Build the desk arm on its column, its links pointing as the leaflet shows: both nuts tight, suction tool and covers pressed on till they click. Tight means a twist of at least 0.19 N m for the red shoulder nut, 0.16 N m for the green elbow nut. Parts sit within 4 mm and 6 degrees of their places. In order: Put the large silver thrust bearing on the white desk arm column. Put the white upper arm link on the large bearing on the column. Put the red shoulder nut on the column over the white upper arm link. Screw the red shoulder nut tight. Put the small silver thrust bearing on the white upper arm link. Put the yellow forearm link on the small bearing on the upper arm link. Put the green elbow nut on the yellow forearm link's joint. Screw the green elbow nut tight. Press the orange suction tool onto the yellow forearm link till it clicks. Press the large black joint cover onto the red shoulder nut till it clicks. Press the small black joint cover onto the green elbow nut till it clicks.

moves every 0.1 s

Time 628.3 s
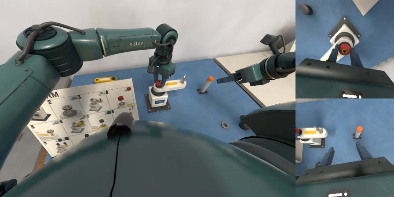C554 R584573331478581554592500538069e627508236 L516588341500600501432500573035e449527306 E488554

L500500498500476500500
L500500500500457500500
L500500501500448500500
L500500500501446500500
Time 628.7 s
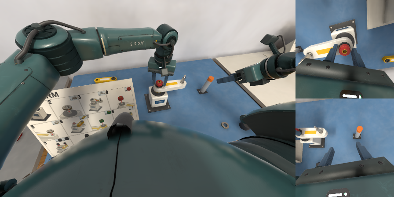C554 R584573331478581554592500538069e627508236 L516588341500600500402500518044e450526306 E488554

L500500500501447500500
L500500500500447499500
L500500500500447499500
L500500500500446499500
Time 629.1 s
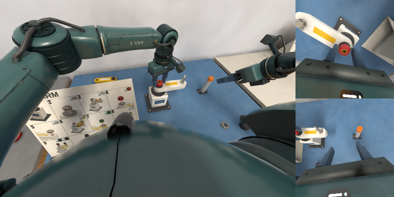C554 R584573331478581554592500538069e627508236 L516588341500600500419500441044e450525306 E488554

L500500500501446500500
L500500500501447500500
L500500500500447499500
L500500500500447499500e501493499
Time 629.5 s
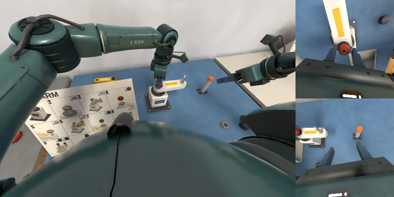C554 R584573331478581554592500538069e627508236 L516588341500600500486500401044e450524306 E488554

L500500501500446500500
L500500500500446500500
L500500500501447500500
L500500500501447499500
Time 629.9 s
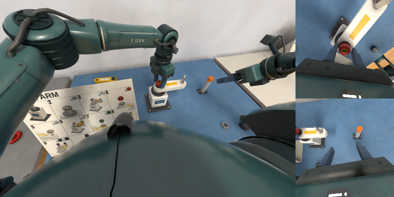C554 R584573331478581554592500538069e627508236 L516588341500600501562501422044e451521305 E488554

L500500500501447499500
L499500500500447500500
L500500500500447500500
L500500501500447500500
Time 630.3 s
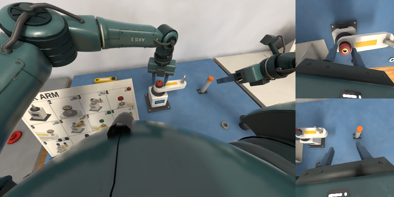C554 R584573331478581554592500538069e627508236 L516588341500600501600500490044e452519305 E488554

L500499500500447499500
L500499500501447499500
L500500500501447500500e504490497
L500500500500447500500
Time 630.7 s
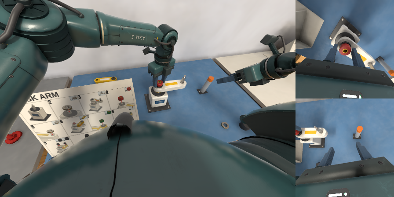C554 R584573331478581554592500538069e627508236 L516588341500600501576500565044e453516304 E488554

L500500500500447500500
L500500500500447499500
L500500500500446499500
L500500500500450500500
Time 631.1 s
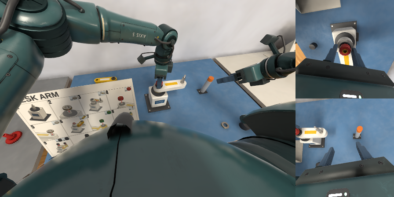C554 R584573331478581554592500538069e627508236 L516588341500600500506500600044e454513303 E488554

L500499500500469500500
L500500500500489500500
hold
hold
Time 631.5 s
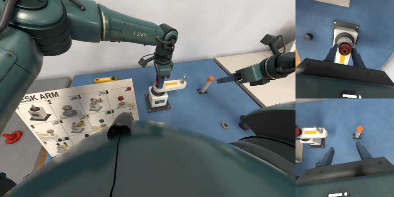C554 R584573331478581554592500538069e627508236 L516588341500600500487500599044e455511302 E488554

L500500500500502500460
L500500500500506500460
L500500500500524500460
L500500499500543500466
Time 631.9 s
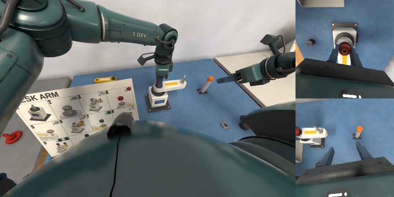C554 R584573331478581554592500538069e627508236 L516588341500600501513499599033e455512303 E488554

L500500499500552500500
L500500499500553501500
L500500499500553501500
L500500499499553501500
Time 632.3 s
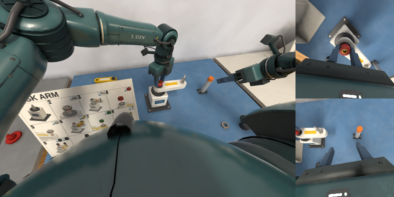C554 R584573331478581554592500538069e627508236 L516588341500600501573499568033e453515304 E488554

L500500498499554501500
L500500498500554501500
L500500498500553502500
L500500498500553502500
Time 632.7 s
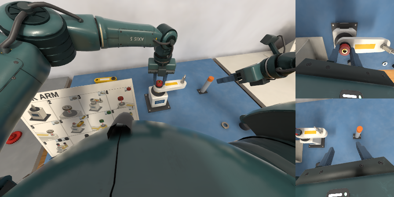C554 R584573331478581554592500538069e627508236 L516588341501600501599499485033e451519305 E488554

L499500498500553502500
L499500498500553502500
L499501498500553502500
L499501498500554502500
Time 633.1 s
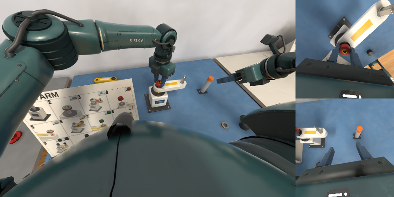C554 R584573331478581554592500538069e627508236 L516588341502600500557499418033e450522305 E488554

L499501498500554502500
L499501498501553502500
L499501499501553502500
L499501499501553502500
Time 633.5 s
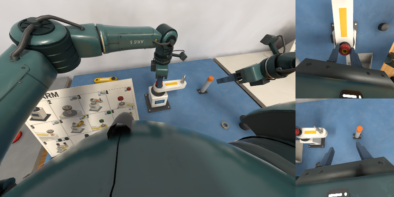C554 R584573331478581554592500538069e627508236 L516588341501600500491500400033e450524306 E488554

L499501499501553501500
L499501499501553501500e499500500
L499501499500553501500
L499501499500553501500
